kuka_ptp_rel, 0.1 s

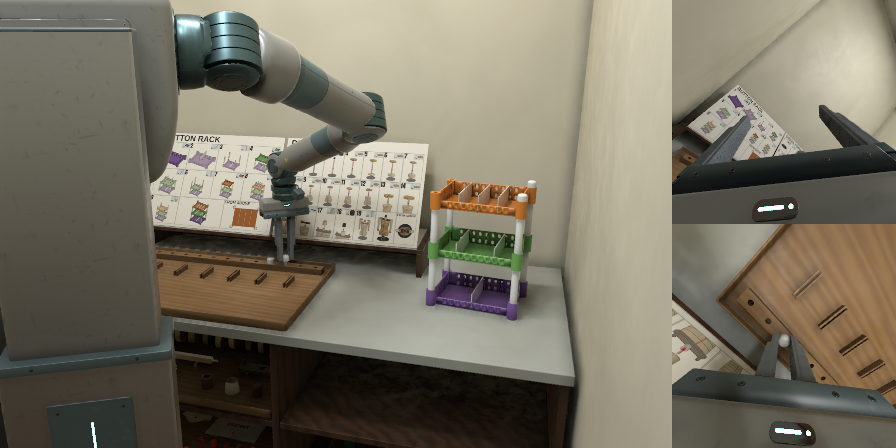R joints 60 50 -89 81 -107 65 24, 600 -405 48, 0 0 -100, -18 98 0, 19. L joints -9 21 -24 121 -20 9 94, 525 67 347, 75 -56 37, -57 -25 78, 128. Torso joints 832. Base. Camera -1023 -166 624, 93 -22 -28, -23 -97 0

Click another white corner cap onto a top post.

R: PTP_REL {A1 0.85, A2 1.82, A3 0.42, A4 1.93, A5 0.53, A6 1.14, A7 -0.20}
R: GRIP(0.0)
